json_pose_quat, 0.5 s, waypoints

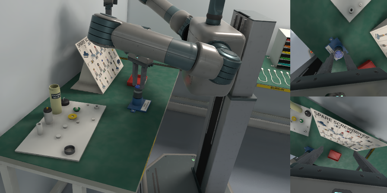R 507 -362 326, 0 0 -100, 0 -100 0, 128. L 341 -80 118, 0 0 -100, 67 -74 0, 41. Camera 440 1066 701, -10 -87 -49, -99 7 8
{"right": {"position": [0.507, -0.362, 0.326], "rotation": [0.000, -1.000, 0.000, 0.001], "gripper": 0.128}, "left": {"position": [0.341, -0.080, 0.118], "rotation": [0.000, 0.933, 0.361, -0.002], "gripper": 0.041}}

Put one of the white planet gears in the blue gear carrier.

{"left": {"position": [0.380, -0.073, 0.149], "rotation": [0.001, 0.933, 0.361, -0.001], "gripper": 0.035}}
